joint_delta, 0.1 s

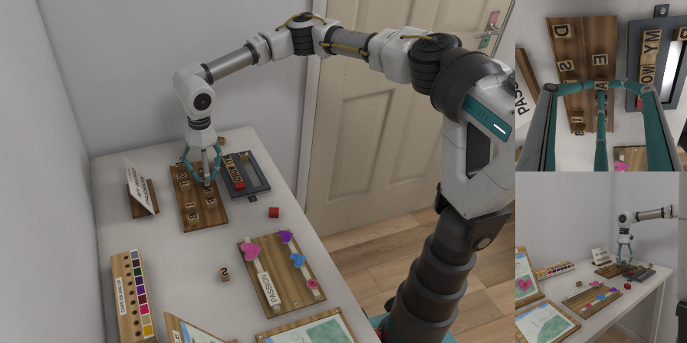R joints 70 69 -79 82 -97 79 45, 520 -449 35, 0 0 -100, -84 54 0, 22, tips 0 -20 199, 17 12 200, -9 6 200. Torso joints 367. Base. Camera 655 490 892, -23 -72 -66, -95 30 0

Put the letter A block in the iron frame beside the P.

R514531510538504519504485t500508498i492490497m500499500 B500500500
